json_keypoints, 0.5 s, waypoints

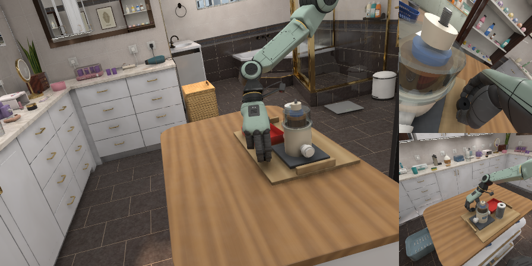R 533 412 827, -1 0 -100, 3 100 0, 30, tips 20 31 149, 30 80 150, 8 80 149, -14 52 67. Camera 532 1219 1271, 22 -90 -39, -97 -16 -18
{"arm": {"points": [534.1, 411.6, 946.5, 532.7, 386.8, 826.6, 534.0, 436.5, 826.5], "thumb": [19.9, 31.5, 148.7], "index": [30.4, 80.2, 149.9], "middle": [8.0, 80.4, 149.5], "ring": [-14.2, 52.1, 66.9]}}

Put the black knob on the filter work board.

{"arm": {"points": [533.3, 411.2, 934.6, 532.8, 393.6, 814.6, 533.7, 429.1, 814.6], "thumb": [20.9, 42.5, 146.5], "index": [29.5, 74.5, 148.6], "middle": [7.9, 75.6, 147.4], "ring": [-14.3, 51.2, 66.9]}}
